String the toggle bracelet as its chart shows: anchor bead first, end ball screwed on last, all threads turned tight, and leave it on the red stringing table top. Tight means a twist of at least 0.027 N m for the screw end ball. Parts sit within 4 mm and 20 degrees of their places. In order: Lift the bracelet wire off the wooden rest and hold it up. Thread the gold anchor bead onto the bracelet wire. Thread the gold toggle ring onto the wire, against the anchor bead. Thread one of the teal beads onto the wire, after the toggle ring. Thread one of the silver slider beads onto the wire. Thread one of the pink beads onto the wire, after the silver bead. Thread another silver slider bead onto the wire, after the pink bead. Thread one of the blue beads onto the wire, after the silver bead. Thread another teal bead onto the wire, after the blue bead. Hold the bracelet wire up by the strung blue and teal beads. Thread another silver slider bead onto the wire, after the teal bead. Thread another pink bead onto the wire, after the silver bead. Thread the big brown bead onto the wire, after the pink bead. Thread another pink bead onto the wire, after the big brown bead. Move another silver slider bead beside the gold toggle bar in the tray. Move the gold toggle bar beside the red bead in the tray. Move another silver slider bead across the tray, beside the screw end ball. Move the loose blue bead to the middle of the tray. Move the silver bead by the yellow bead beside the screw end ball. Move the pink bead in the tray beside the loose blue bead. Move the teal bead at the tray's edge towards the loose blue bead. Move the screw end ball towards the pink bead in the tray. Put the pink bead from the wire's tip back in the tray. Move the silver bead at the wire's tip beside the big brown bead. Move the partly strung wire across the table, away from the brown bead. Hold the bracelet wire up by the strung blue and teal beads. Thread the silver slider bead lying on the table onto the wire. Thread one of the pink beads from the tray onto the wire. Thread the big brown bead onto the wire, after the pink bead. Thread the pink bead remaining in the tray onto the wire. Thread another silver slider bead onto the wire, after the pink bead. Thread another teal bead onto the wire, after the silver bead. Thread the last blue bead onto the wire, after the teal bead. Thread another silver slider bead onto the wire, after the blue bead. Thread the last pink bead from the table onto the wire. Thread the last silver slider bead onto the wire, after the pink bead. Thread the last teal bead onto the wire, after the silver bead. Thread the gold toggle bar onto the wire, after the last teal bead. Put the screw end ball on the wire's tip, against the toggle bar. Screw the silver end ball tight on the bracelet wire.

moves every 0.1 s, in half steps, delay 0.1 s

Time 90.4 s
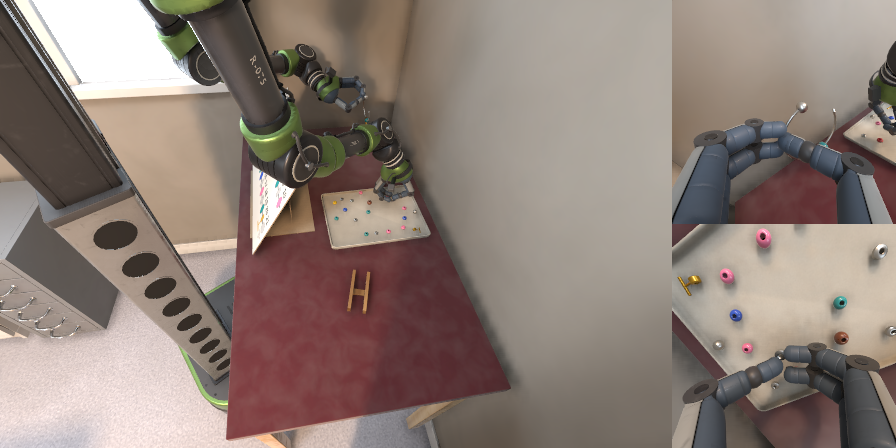C550 R546675422503600499403503522000t500490629i512509631m488506630e478587363 L524625484597514480476547415000t500503629i512494632m488494632e415585451

R499530497
R498534499 Lt500495498i500505497
R499530497
R498524499 Lt500494496i500506496m500506496
Rt500501499i500499499
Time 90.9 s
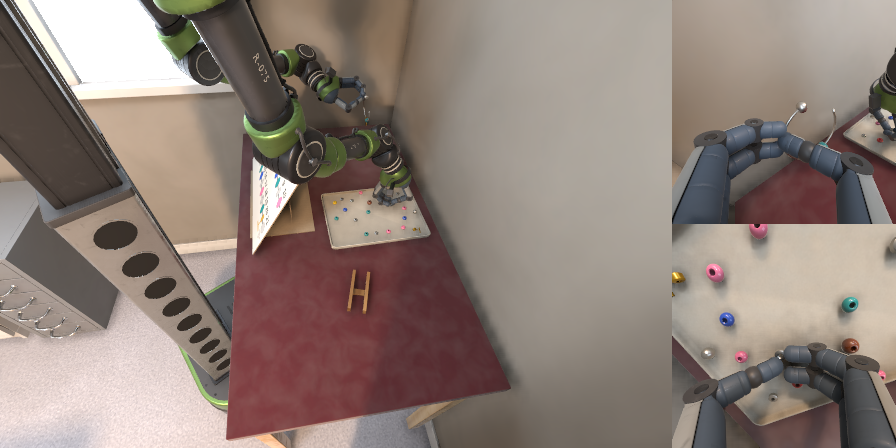C550 R546680422503600499403503522000t500490629i512509631m488506630e480586365 L524625484597514480476547415000t500503629i512494632m488493632e415585451

R498508499t500497500i500502500m500504501
Rt500494501i500506500m500508501 Lt500496498i500505497m500505497
Rt500493501i500507500m500509501
hold
Rt500496500
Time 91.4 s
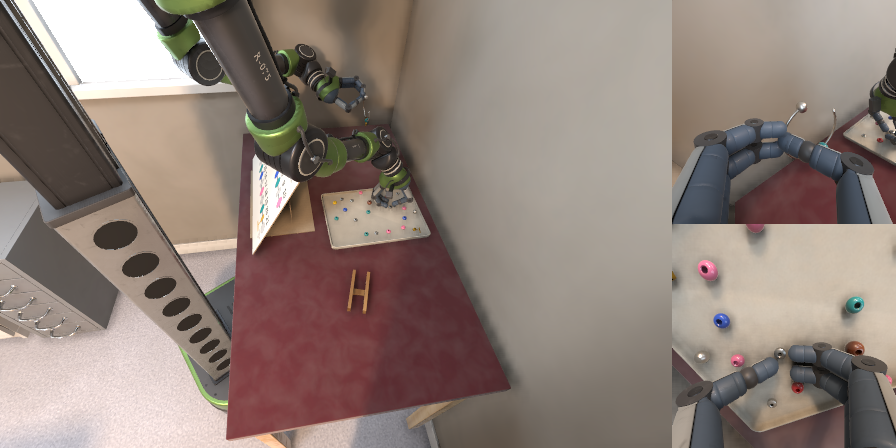C550 R546682422503600499403503522012t500485629i512514631m488514631e480586366 L524625484597514480476547415000t500503629i512494632m488493632e415585451

hold
Rt500498500 Lt500495497i500506496m500506496
R499494497
R499486497 Lt500494496m500507496
R499474497
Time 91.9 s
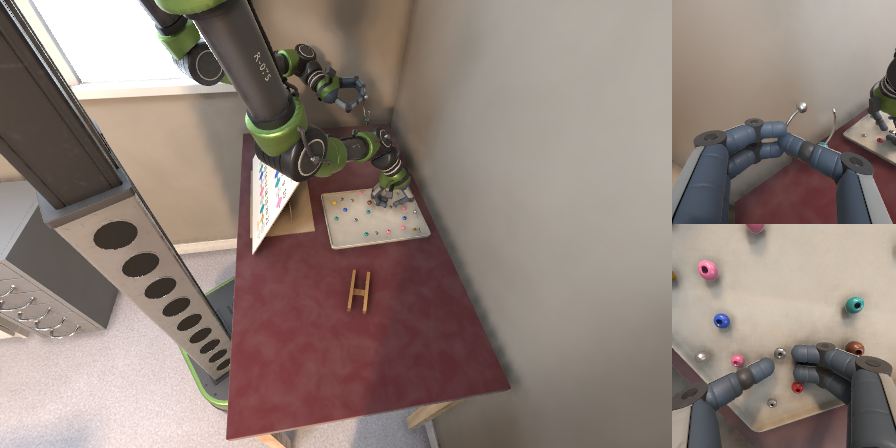C550 R546682422503600499403503522017t500482629i512516631m488516631e480586366 L524625484597514480476547415000t500503629i512494632m488493632e415585451

R499462497t500501500
R498460499 Lt500497498i500504497m500505497
R498470499
hold
hold
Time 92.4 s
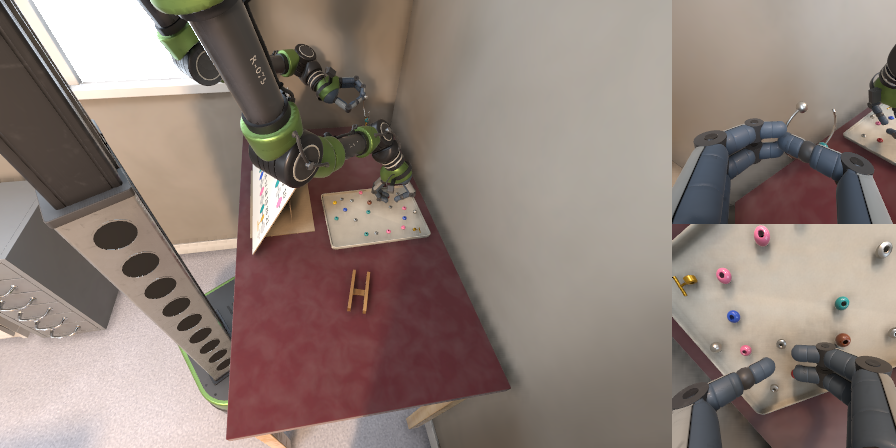C550 R546676422503600499403503522016t500483629i512516631m488516631e478587363 L524625484597514480476547415000t500503629i512494632m488494632e415585451

Lt500495498i500505497
hold
Lt500494496i500506496m500506496
hold
hold
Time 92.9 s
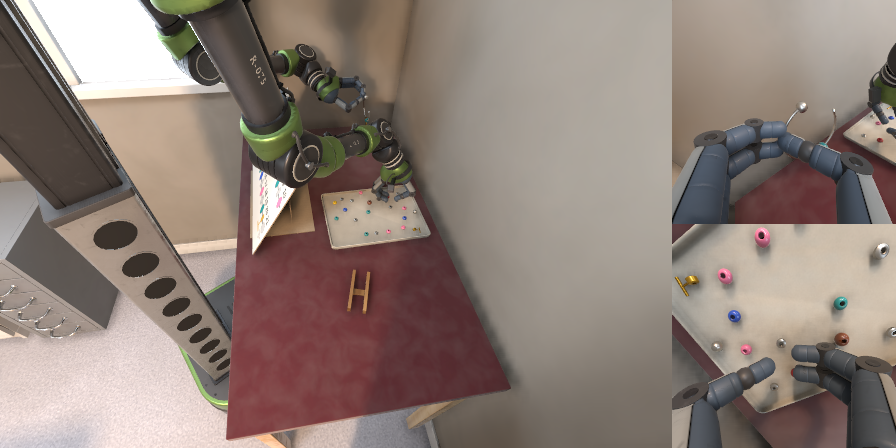C550 R546676422503600499403503522016t500483629i512516631m488516631e478587363 L524625484597514480476547415000t500503629i512494632m488493632e415585451

R501498498 Lt500496498i500505497m500505497
hold
hold
R503512497
R505526493
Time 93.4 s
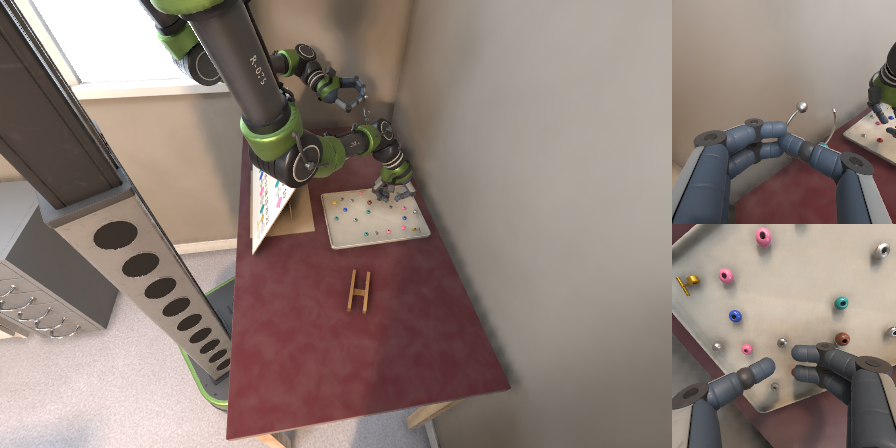C550 R546676422503600499403503522016t500483629i512516631m488516631e478587363 L524625484597514480476547415000t500503629i512494632m488493632e415585451

R505532493 Lt500495497i500506496m500506496
R502532494
R501524498 Lt500494496m500507496
R499518497
hold
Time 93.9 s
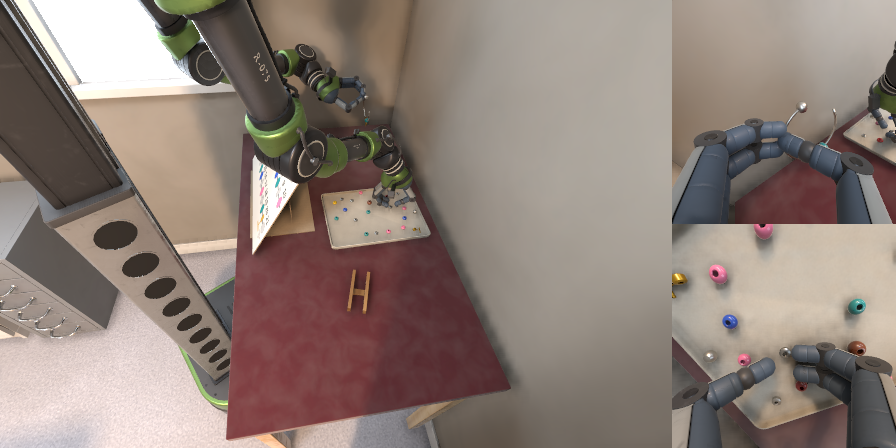C550 R547681421503600499403503522016t500483629i512516631m488516631e480586365 L524625484597514480476547415000t500503629i512494632m488493632e415585451

R499506497 Lt500497498i500505497m500505497
hold
Rt500504500i500496500m500495499
Rt500505500i500495500
Ri500495500m500495500 Lt500495497
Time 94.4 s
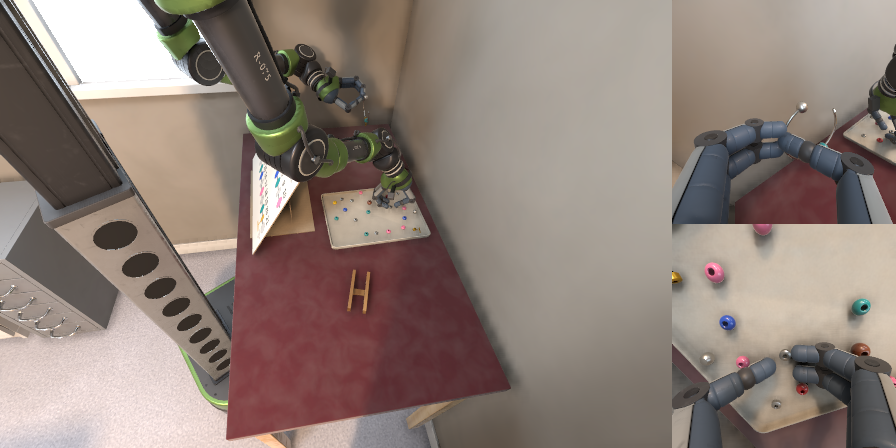C550 R547682421503600499403503522015t500484629i512515631m488515631e481586366 L524625484597514480476547415000t500503629i512494632m488494632e415585451

Rt500504500i500495500m500495500
Rt500504501i500495500m500495500 Lt500494496i500506496m500506496
Rt500504501i500495500m500495500
Rt500499501i500500499m500495500
Rt500501499i500498498m500500499 Lt500496498i500505497m500505497
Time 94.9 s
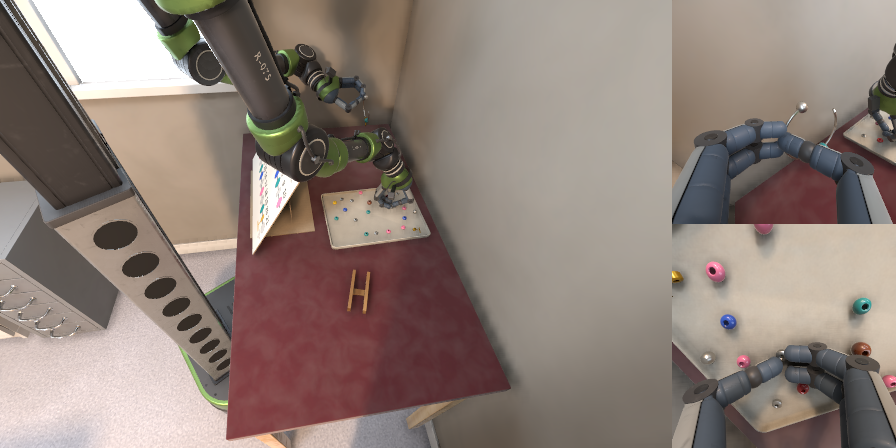C550 R547682421503600499403503522001t500490630i512509632m488507631e481586366 L524625484597514480476547415000t500503629i512494632m488494632e415585451

Rt500502498i500497498m500500499
hold
Rt500503499i500496499m500499500
R497494497
R497488497 Lt500495496i500506496m500506496
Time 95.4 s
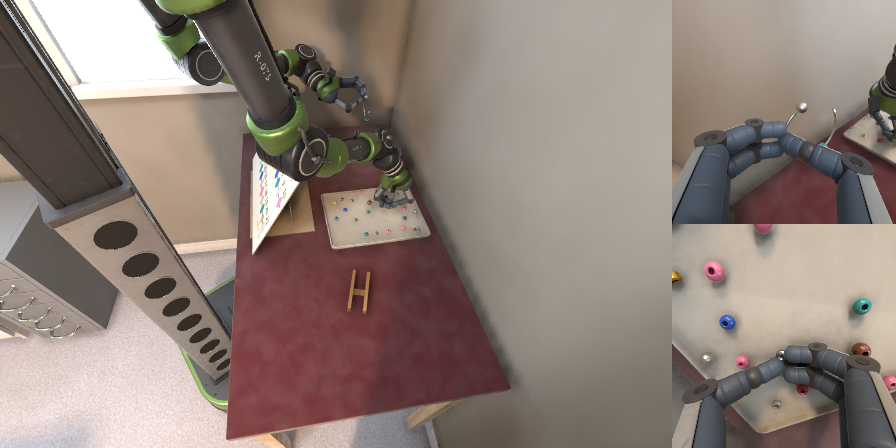C550 R547682421503600499403503522000t500491628i512509631m488506630e481586366 L524625484597514480476547415000t500503629i512494632m488494632e415585451

R497480497t500502499
R498470499t500501499i500497498m500501500
R498464499 Lt500496498i500505497m500505497
R500460500
R500468500i500498499
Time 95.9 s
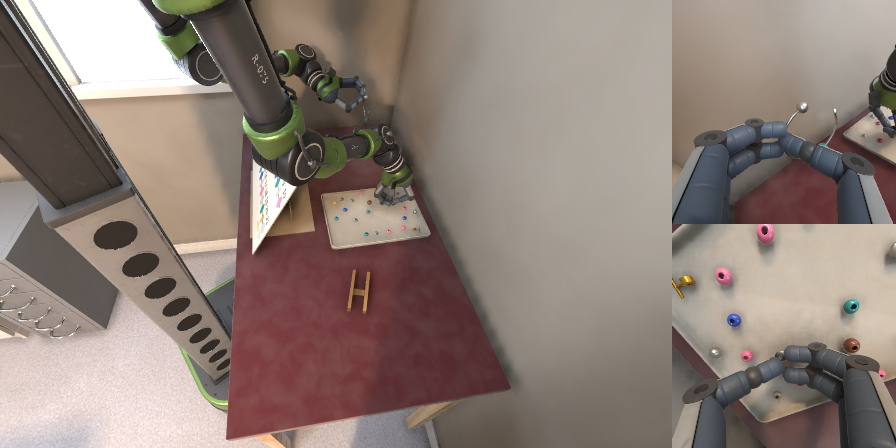C550 R547678421503600499403503522000t500490629i512509631m488506630e479587364 L524625484597514480476547415000t500503629i512494632m488494632e415585451

hold
hold
Lt500495497
Lt500494496i500506496m500506496
hold
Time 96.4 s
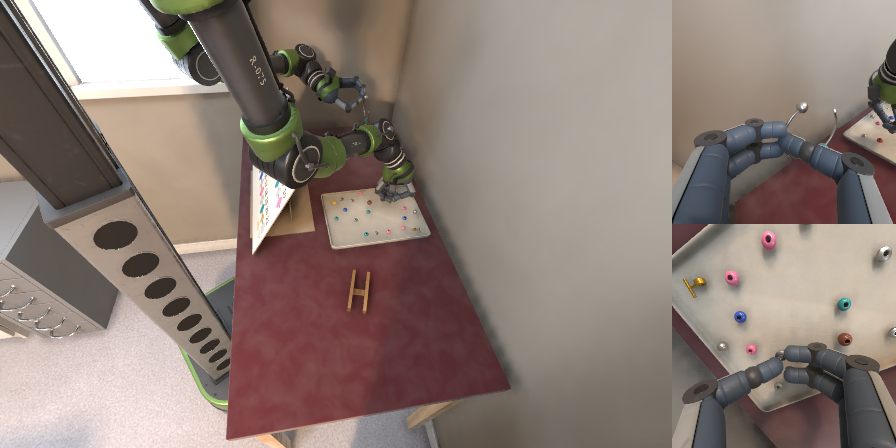C550 R547675421503600499403503522000t500490629i512509631m488506630e478587362 L524625484597514480476547415000t500503629i512494632m488494632e415585451

R498496499
R496482511497496497500 Lt500496498i500504497m500505497
R493464525495490496500
R487440551491484495500
R480422570491480495500
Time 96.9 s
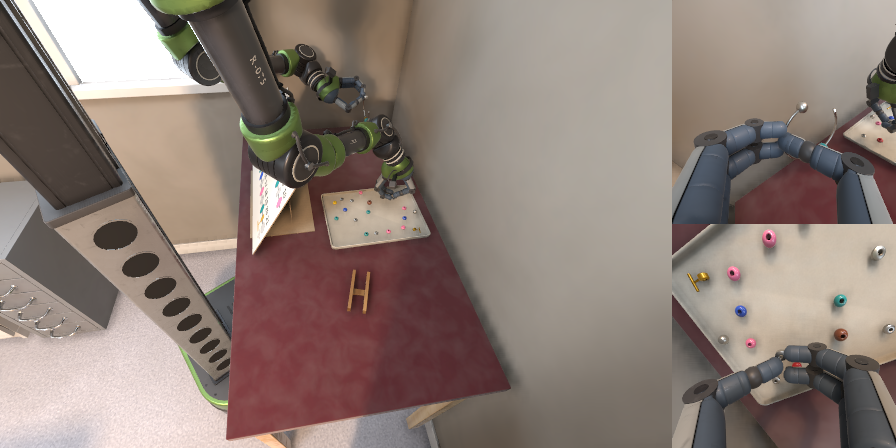C550 R547672423504600498402505519000t500490629i512509631m488506630e478587363 L524625484597514480476547415000t500503629i512494632m488494632e415585451

R474410582491480496500
R467404584491480496500 Lt500495497i500506497
R462398580491482496500
R455396575493482497500 Lt500494496i500506496m500506496
R451394569493482497500
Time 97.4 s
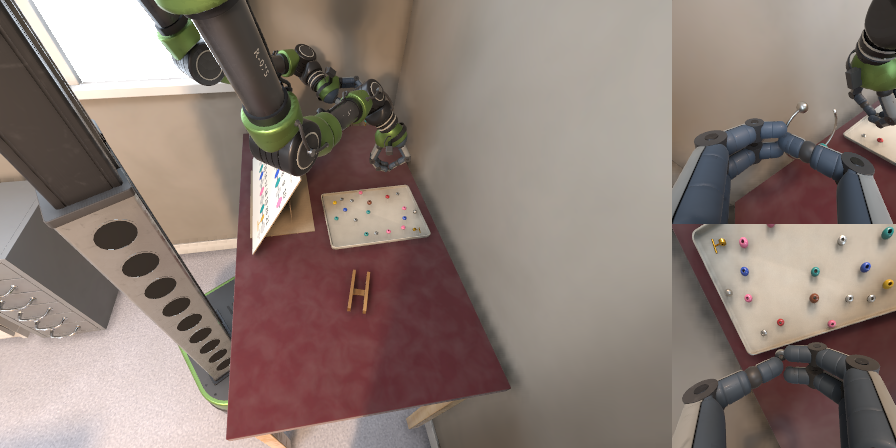C550 R542655438508599492401509506000t500490629i512509631m488506630e478586368 L524625484597514480476547415000t500503629i512494632m488494632e415585451

R448392566493482497500 Lt500493495i500507495m500507495
R446392563493480497500 Lt500494496i500506496m500506496
R446392565492480499500t500502499 Lt500496498i500504497m500504497
R448394570492478499500i500497499m500499500
R450400577492478499500
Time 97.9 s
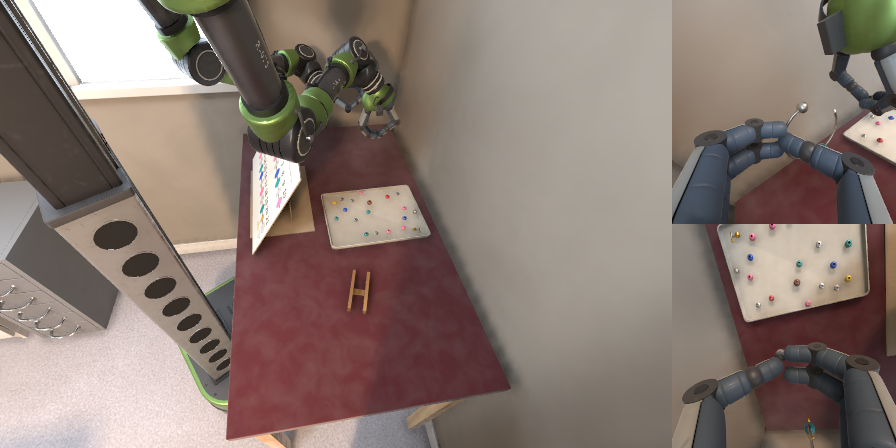C550 R532635451511599489401511493000t500490629i512509631m488506630e476584375 L524625484597514480476547415000t500503629i512494632m488494632e415585451

R456412590492474499500
R464428596490470498500t500503499i500497498
R475454583492472499500 Lt500495497i500506497m500506497
R486476561494476500500
R494492534496484500500 Lt500494496i500506496m500507496
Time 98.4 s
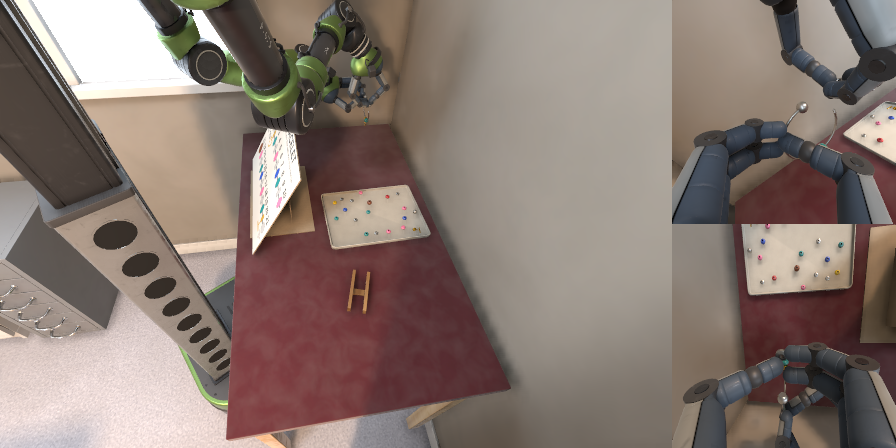C550 R525621467514598485404511476000t500491629i512509631m488505630e476578388 L524625484597514480476547415000t500503629i512494632m488494632e415585451

R497498514498490499500
R499498502 Lt500496498i500504497m500504497
hold
hold
hold
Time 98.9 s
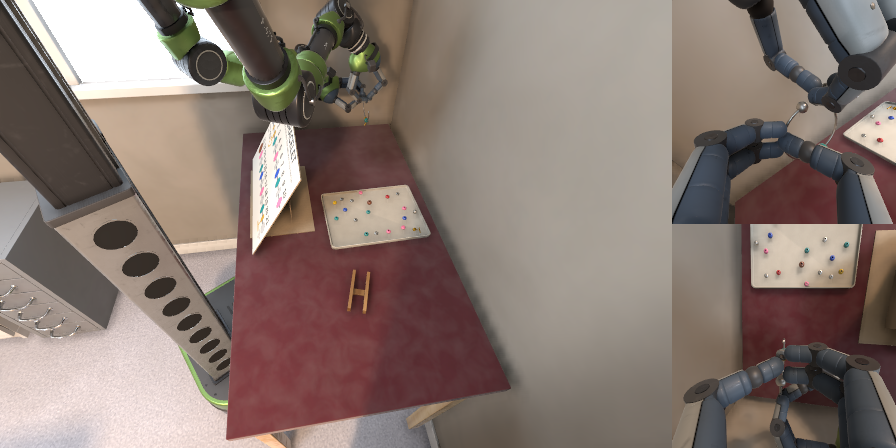C550 R525620471516598484405510470000t500491629i512509631m488505630e476576391 L524625484597514480476547415000t500503629i512494632m488494632e415585451

hold
R500512496 Lt500495497i500506497m500506497
R501524492
R502532490 Lt500494496i500506496m500507496
R504532491
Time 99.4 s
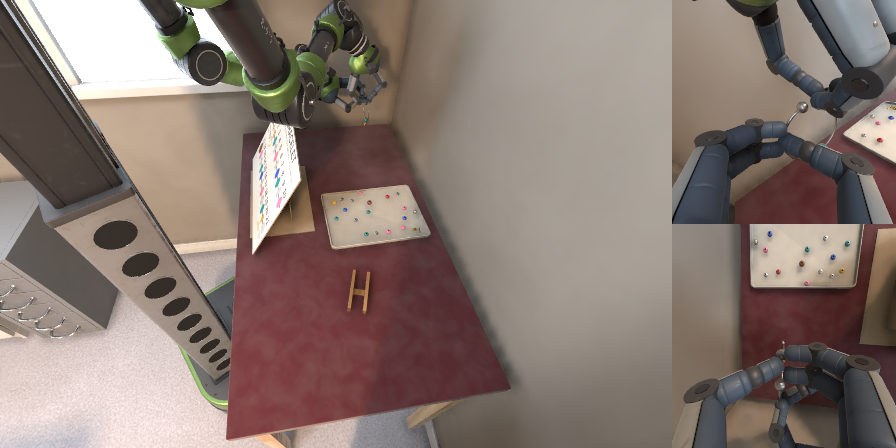C550 R525622470516598484405510470000t500491629i512509631m488505630e476576391 L524625484597514480476547415000t500503629i512494632m488494632e415585451

R503524493 Lt500496498i500504497m500504497
R502516494
R501510496
R501510496
R501510496
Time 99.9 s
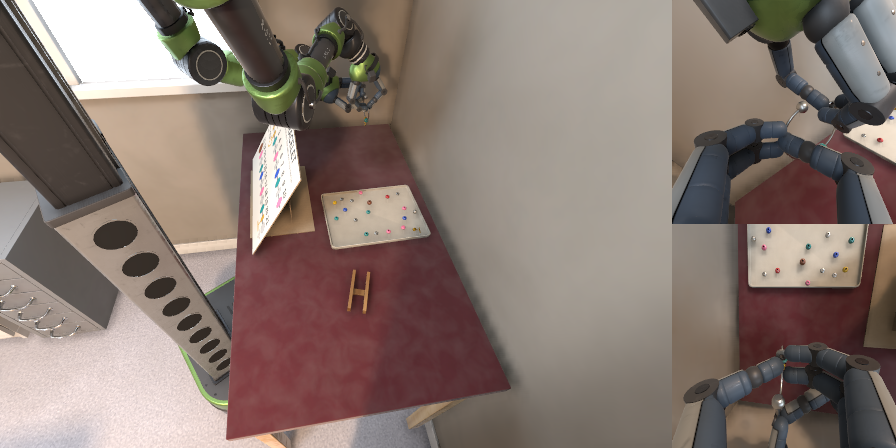C550 R525627470516598484405510470000t500491629i512509631m488505630e476577390 L524625484597514480476547415000t500503629i512494632m488494632e415585451

R502510494 Lt500495497i500506497m500506497
R500510494
R500510494 Lt500494496i500506496m500507496
hold
Lt500496498i500504497m500504497
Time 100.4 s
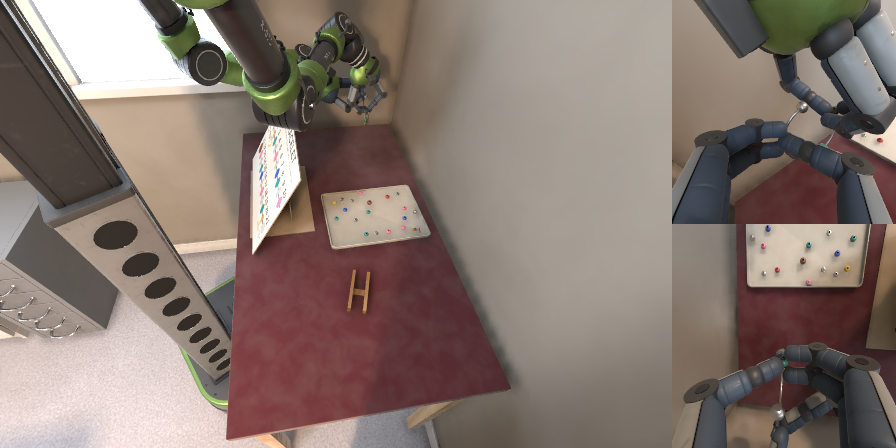C550 R525629469516598484405510470000t500491629i512509631m488505630e476577389 L524625484597514480476547415000t500503629i512494632m488494632e415585451

hold
hold
hold
hold
Lt500495497i500505496m500506496
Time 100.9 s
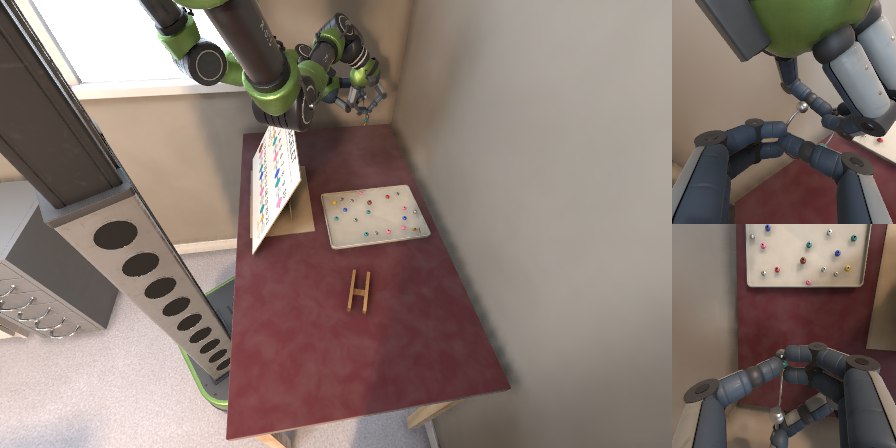C550 R526629469516598485405510470000t500491629i512509631m488505630e476577389 L524625484597514480476547415000t500503629i512494632m488494632e415585451

hold
Lt500494496i500506496
hold
Lt500496498i500504497m500505497
hold
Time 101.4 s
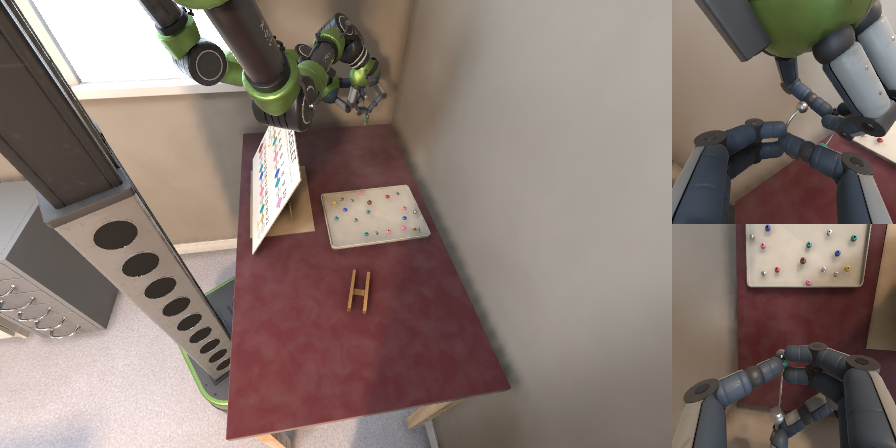C550 R526629469516598484405510470000t500491629i512509631m488505630e476577389 L524625484597514480476547415000t500503629i512494632m488494632e415585451

hold
hold
hold
Rt500501499i500498499 Lt500495497i500506497
Rt500500499i500499500 Li500506496m500506496
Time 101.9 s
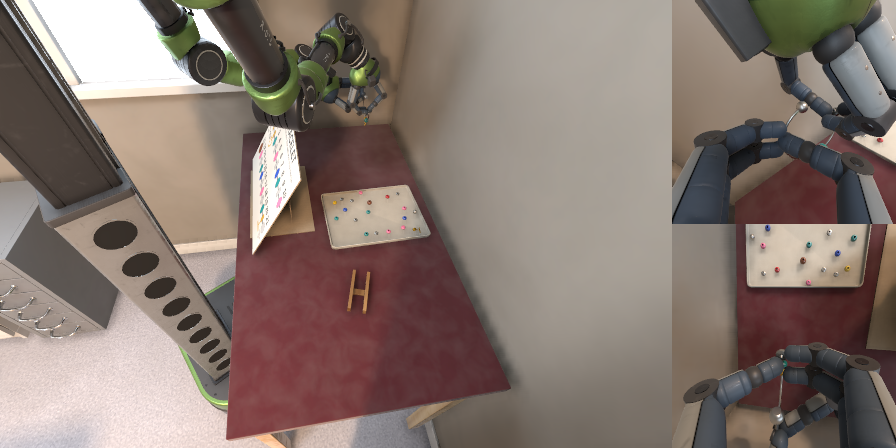C550 R526629469516598484405510470000t500491629i512509631m488505630e476577389 L524625484597514480476547415000t500503629i512494632m488494632e415585451

Rt500498500i500502500m500502500 Lt500494496
Rt500497500i500503500m500503500
Rt500496500i500505500m500505500 Lt500493495i500507495m500507495
Rt500493501i500507500m500509501 Lt500495498i500505497m500505497
Rm500508501 Lt500496498i500504497
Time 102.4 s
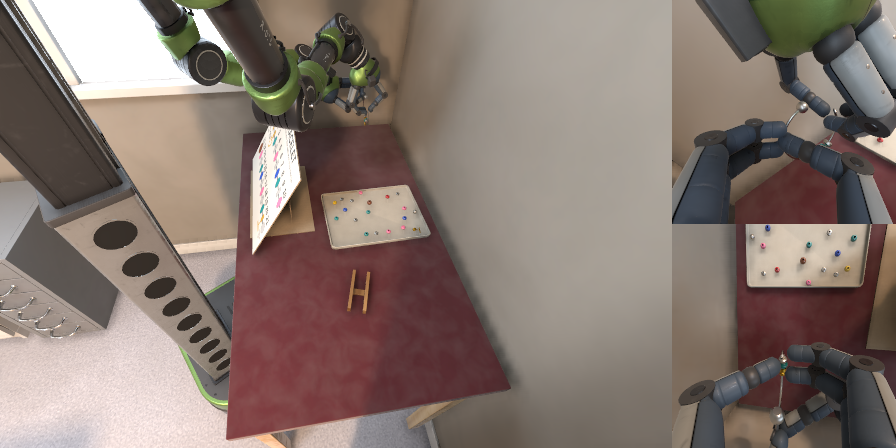C550 R526629469516598484405510470006t500487629i512513631m488509630e476577389 L524625484597514480476547415000t500503629i512494632m488494632e415585451

hold
Ri500501499m500503500
hold
Lt500495497i500506496m500506496
R499494497
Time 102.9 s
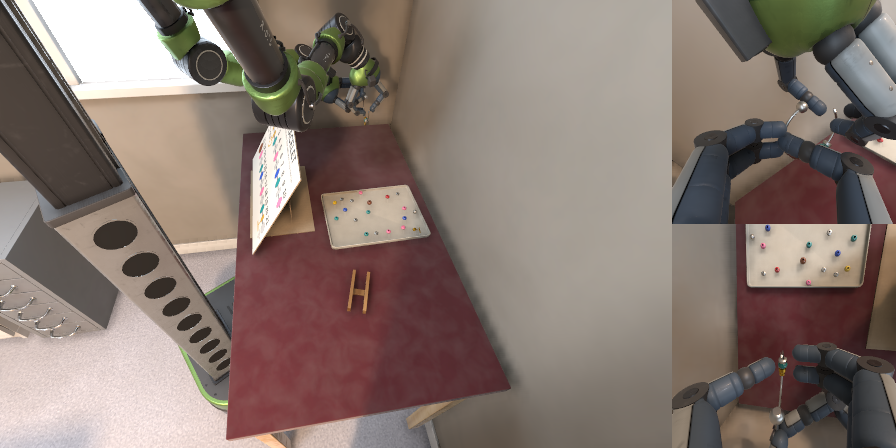C550 R526629469516598484405510470017t500483630i512517631m488516631e476577389 L524625484597514480476547415000t500503629i512494632m488494632e415585451

R497488497 Lt500494496
R496478499 Lt500496498i500504497m500505497
R500474483504504501500t500499500m500501500
R507472453509512504500
R519494422514518507500
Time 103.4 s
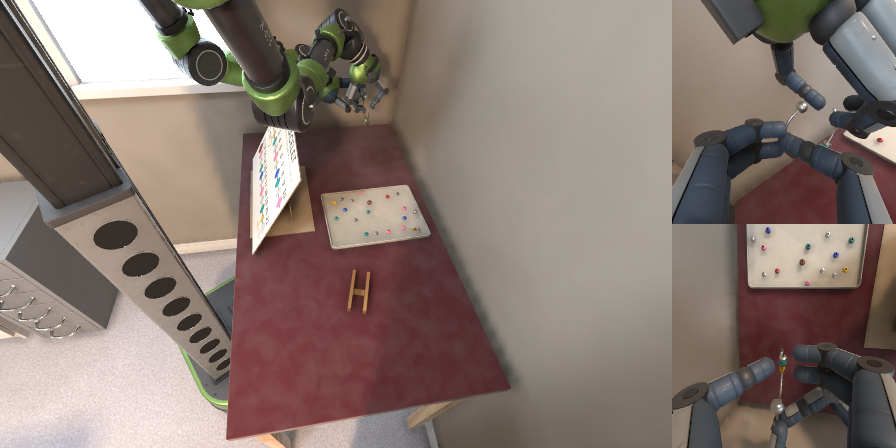C550 R525626468515598485405510471017t500482630i512517630m488517631e476577389 L524625484597514480476547415000t500503629i512494632m488494632e415585451

R533526401516524508500
R545562397515526510500 Lt500495497i500506496
R553592404512524509500 Lm500506496
R558608415511524506500 Lt500494496
R561616423509522505500 Lt500496498i500504497m500505497
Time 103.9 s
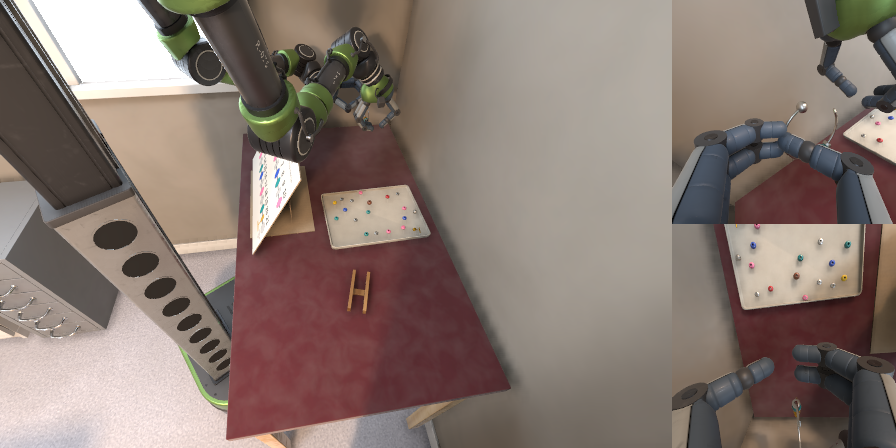C550 R532634452508599493401507486018t500482630i512517630m488517631e476584375 L524625484597514480476547415000t500503629i512494632m488494632e415585451

R563616423507520505500
R566614422507520505500
R568610416507518505500
R567606412507520505500
R569602408505520504500 Lt500495497i500505496
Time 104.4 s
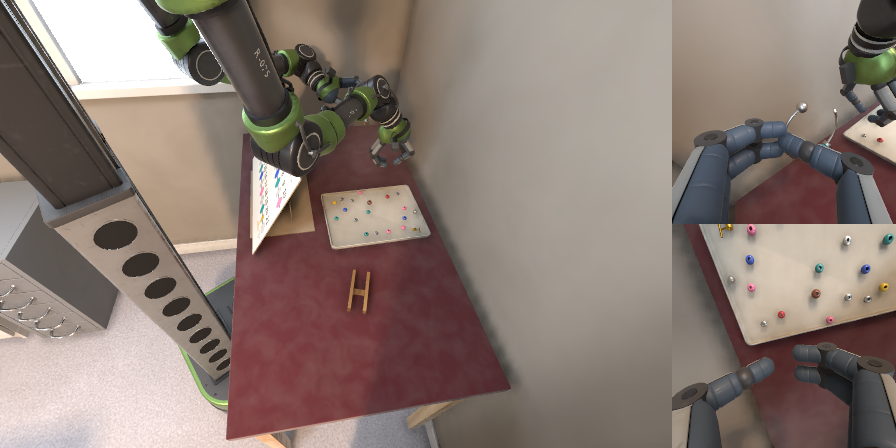C550 R545657437503600496400503500018t500482630i512517630m488517631e478586368 L524625484597514480476547415000t500503629i512494632m488494632e415585451

R568600404505522504500
R561588412506522502500
R546572428506522502500 Lt500496498i500504497
R529548451504518501500
R514526473502512501500
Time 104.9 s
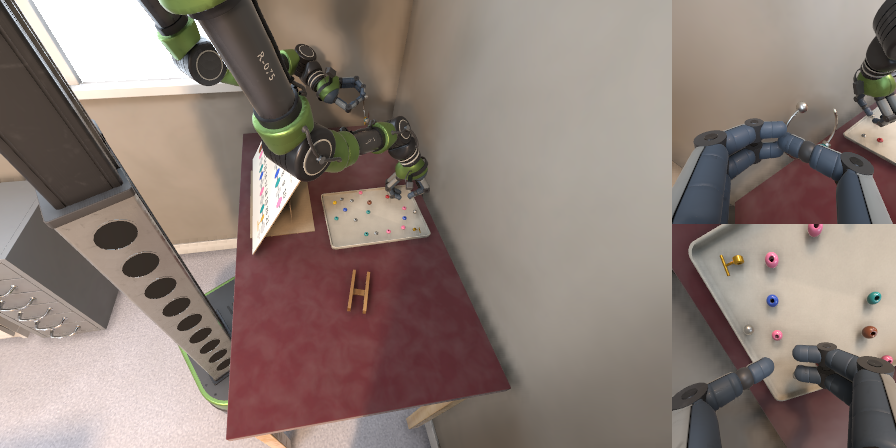C550 R556674421500600500401500514018t500482630i512517630m488517631e484585366 L524625484597514480476547415000t500503629i512494632m488494632e415585451

hold
hold
R499500497
hold
hold
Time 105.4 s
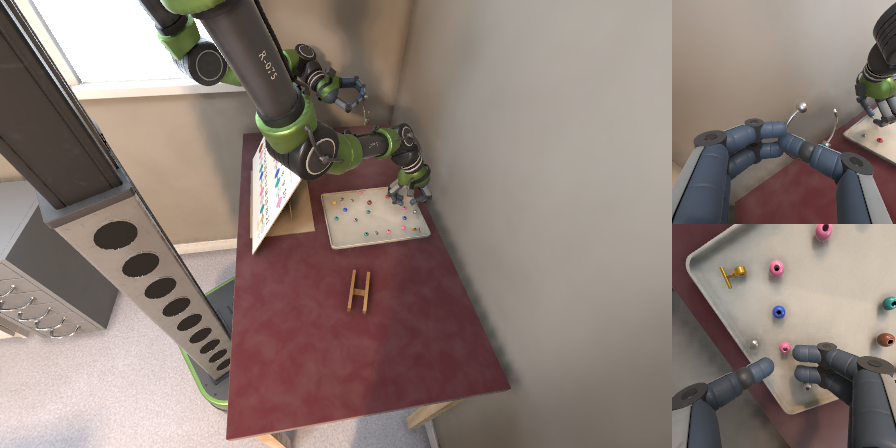C550 R558677419500600500402500518018t500482630i512517630m488517631e485585366 L524625484597514480476547415000t500503629i512494632m488494632e415585451

hold
hold
R498498499
R497498501
hold
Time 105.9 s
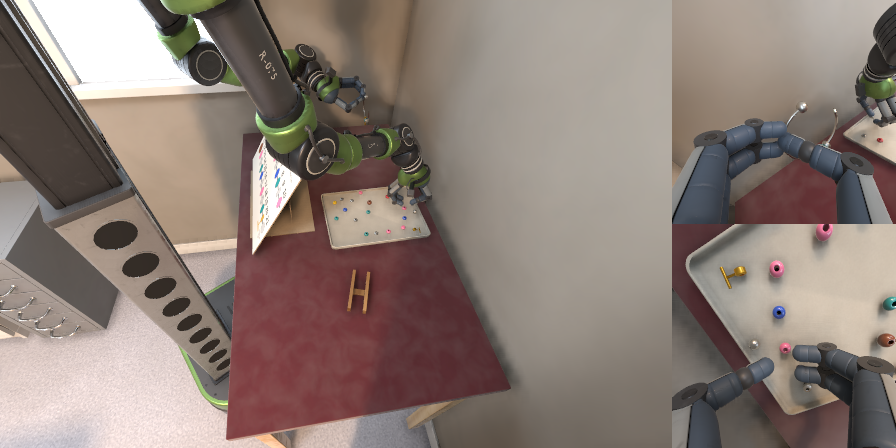C550 R558677419500600500402500518018t500482630i512517630m488517631e485585366 L524625484597514480476547415000t500503629i512494632m488494632e415585451

hold
hold
R498508499501500496500
R498516499500500494500
R496524499
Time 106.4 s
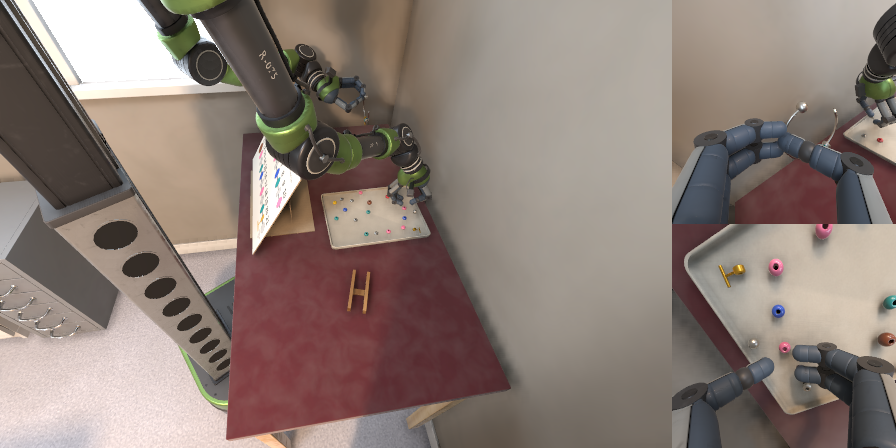C550 R558677419501600500402501518018t500482630i512517630m488517631e485585366 L524625484597514480476547415000t500503629i512494632m488494632e415585451

R498526499
R498524499
R500518500
hold
hold
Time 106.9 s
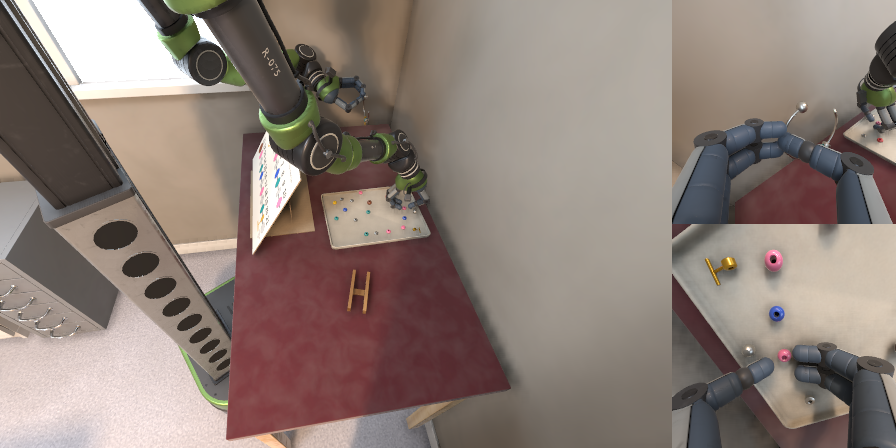C550 R558682419503600500402503518018t500482630i512517630m488517631e487584368 L524625484597514480476547415000t500503629i512494632m488494632e415585451

hold
Rt500504500i500496500m500496500
Rt500505500i500495500m500495500
Rm500495500
Rt500505500i500495500m500495500
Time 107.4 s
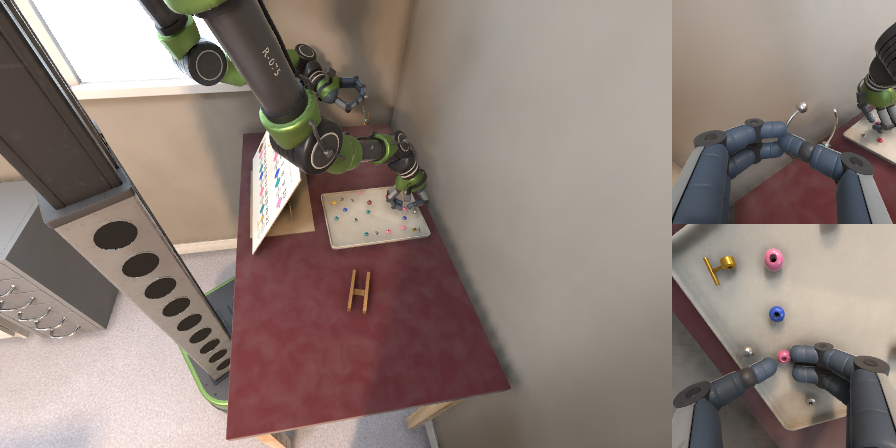C550 R558682420503600500402503518011t500486629i512513630m488514631e487583368 L524625484597514480476547415000t500503629i512494632m488494632e415585451

Rt500504500i500495500m500495500
Rt500500501i500500501m500495500
Ri500501500m500495500
Rt500501500i500499499m500498500
Rt500502499i500497499m500500499
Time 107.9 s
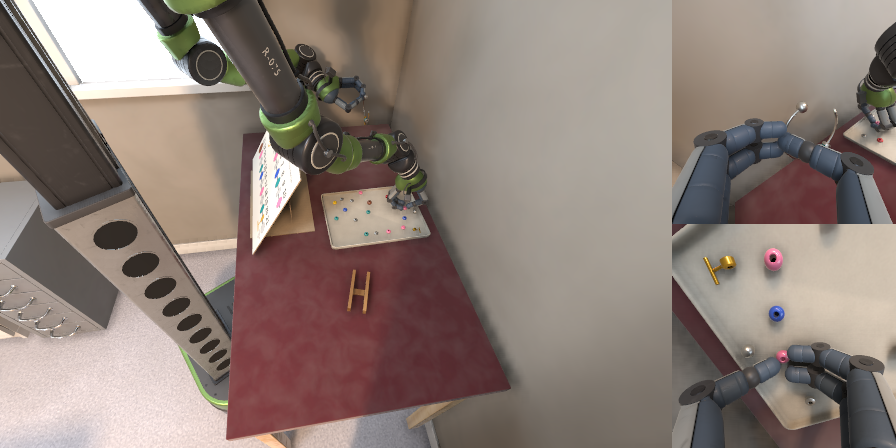C550 R558682420503600500402503518005t500488629i512512631m488507631e487583368 L524625484597514480476547415000t500503629i512494632m488494632e415585451

Rt500504498i500496498m500500498
hold
hold
Ri500496499
R498494499
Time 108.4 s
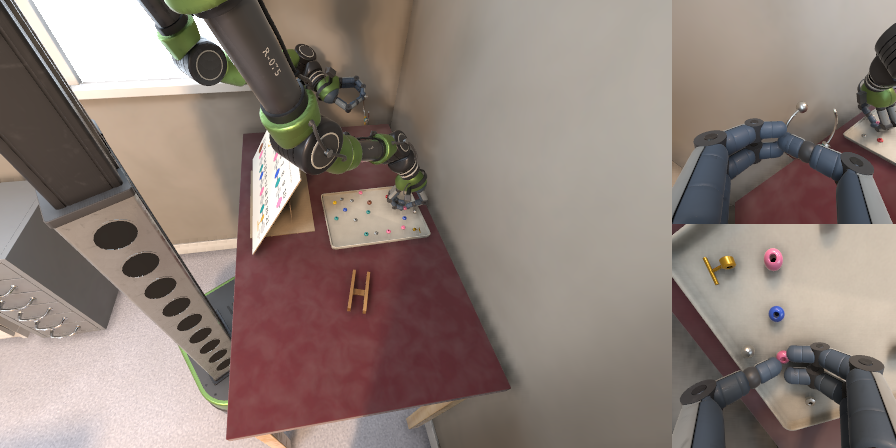C550 R558682420503600500402503518003t500489629i512511630m488507629e487583368 L524625484597514480476547415000t500503629i512494632m488494632e415585451

R498488499
R499480497
R499470497
R499464497
R498460499
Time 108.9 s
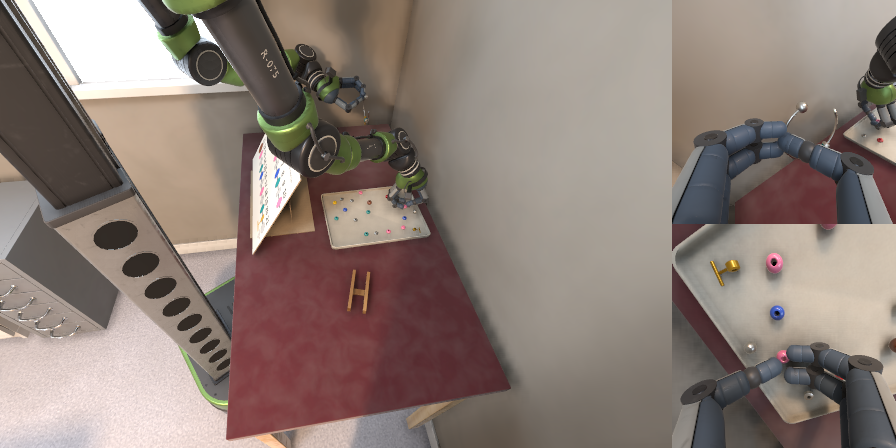C550 R558679419503600500402503518002t500489629i512511631m488507629e486584367 L524625484597514480476547415000t500503629i512494632m488494632e415585451

R498468499
hold
hold
hold
hold
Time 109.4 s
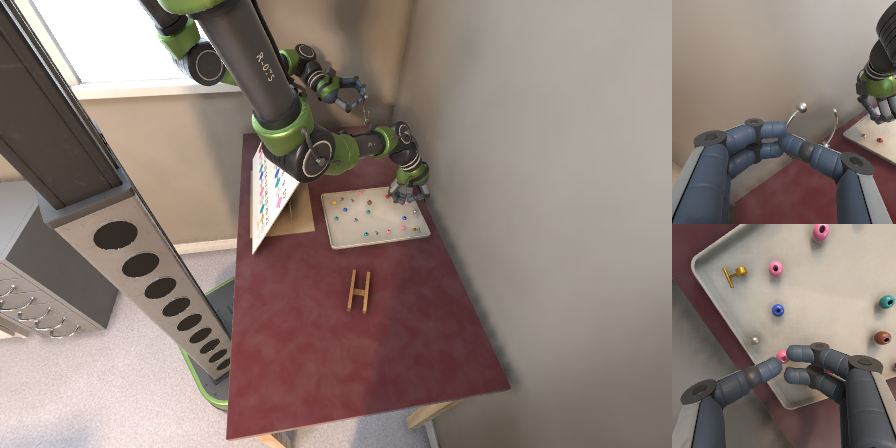C550 R557675419503600500402503518002t500489629i512511631m488507629e484585365 L524625484597514480476547415000t500503629i512494632m488494632e415585451

R498480506498492499500
R492460516496484500500
R479434539495474502500
R465416559493468502500
R450404571493466502500
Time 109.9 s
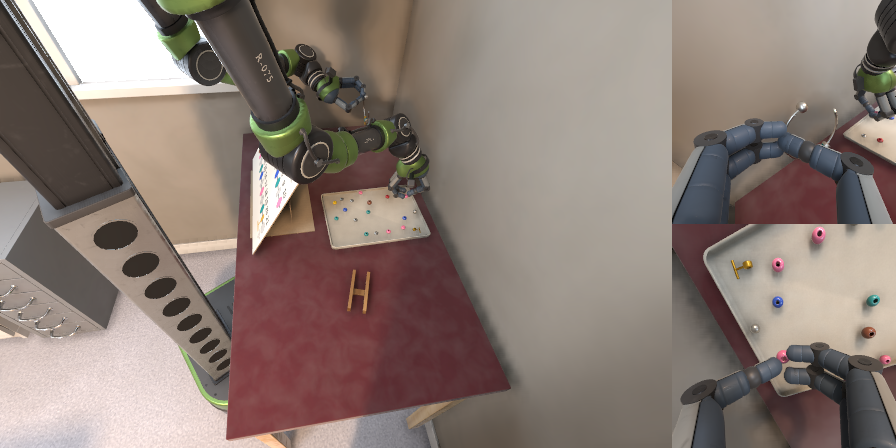C550 R556669423502600498400503510002t500490629i512511631m488507629e483586364 L524625484597514480476547415000t500503629i512494632m488494632e415585451

R438400575493466502500
R430398572493468502500
R425396568493470502500t500502500i500495497
R424396566494472500500
R423396563494472500500
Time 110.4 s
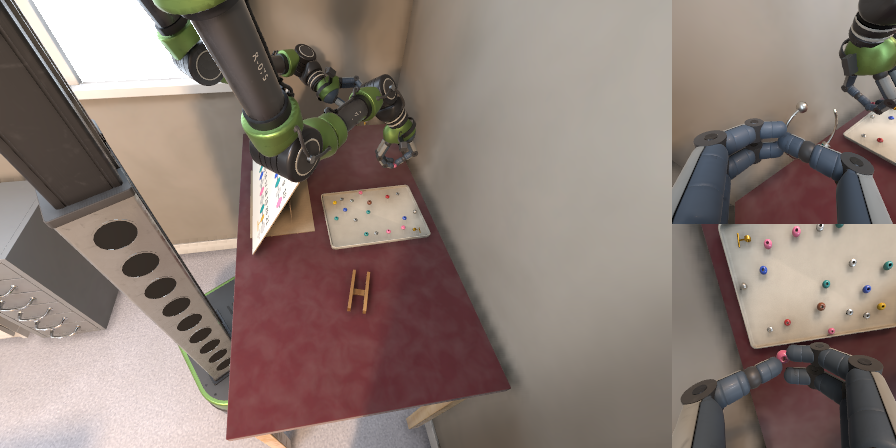C550 R544650436503600494401502488002t500489629i512511631m488507629e478586366 L524625484597514480476547415000t500503629i512494632m488494632e415585451

R426396566494474500500
R428398573494474500500
R435402582492476499500
R440410593493476497500
R450420605491474496500
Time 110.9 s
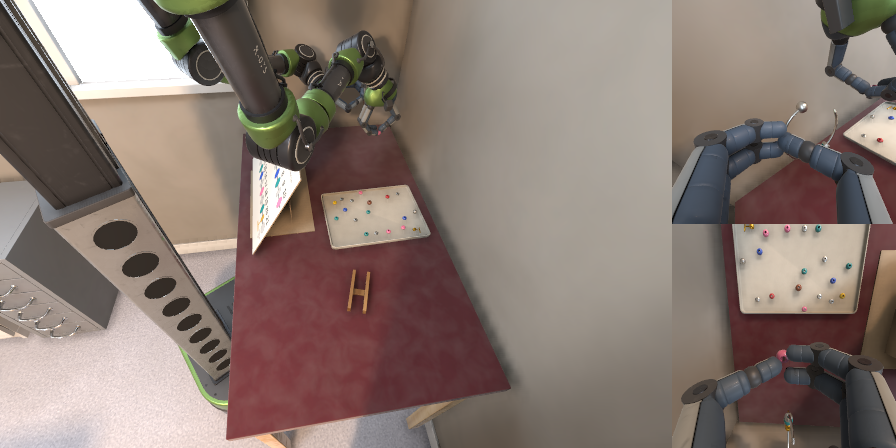C550 R531631450505599490404502471002t500489630i512511631m488507629e476585371 L524625484597514480476547415000t500503629i512494632m488494632e415585451

R460432611489474494500
R472454596489476494500
R483474575491480495500
R490490543495486496500
hold
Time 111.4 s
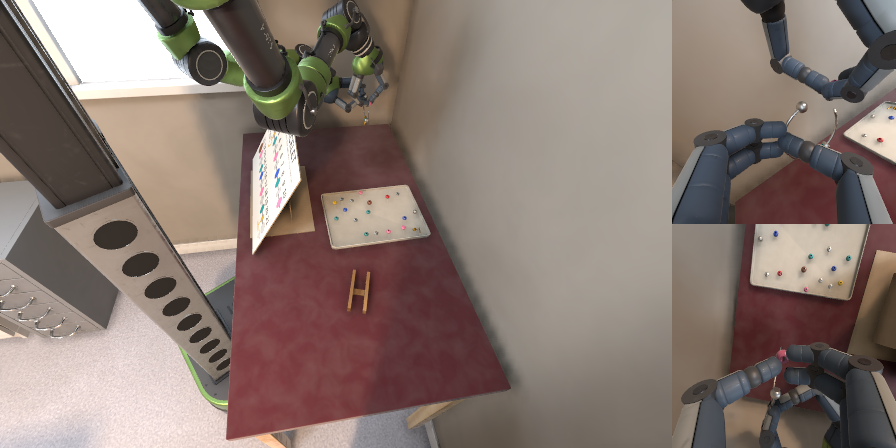C550 R525621469511598484410503457002t500489630i512511631m488507629e477578387 L524625484597514480476547415000t500503629i512494632m488494632e415585451

hold
hold
R501498498500500500500
hold
hold
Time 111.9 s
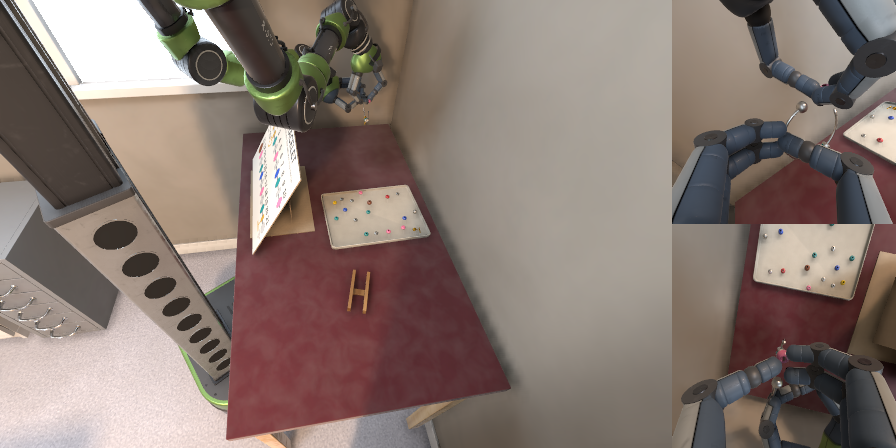C550 R525621470512598484411503454002t500489630i512511631m488507629e477577389 L524625484597514480476547415000t500503629i512494632m488494632e415585451

R500510496
R501520492
R502528490
R502528490
R501522492
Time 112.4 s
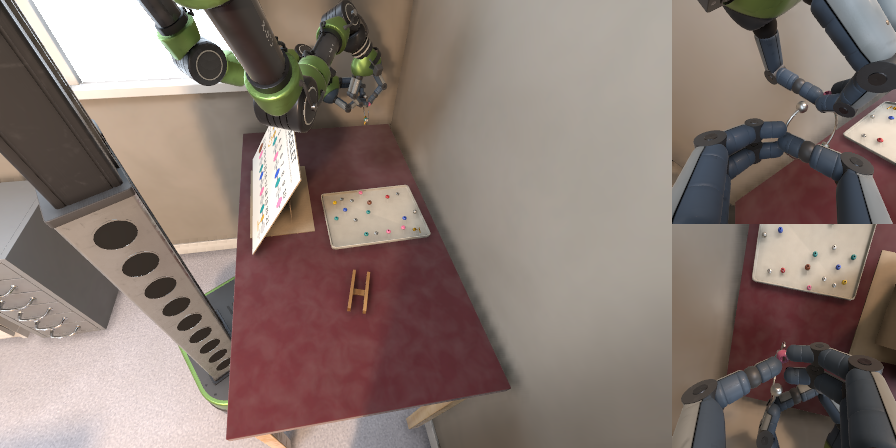C550 R525623470512598484411503454002t500489630i512511631m488507629e477577389 L524625484597514480476547415000t500503629i512494632m488494632e415585451

R502516494
R501512496
R501510496
R500510494
R500508494
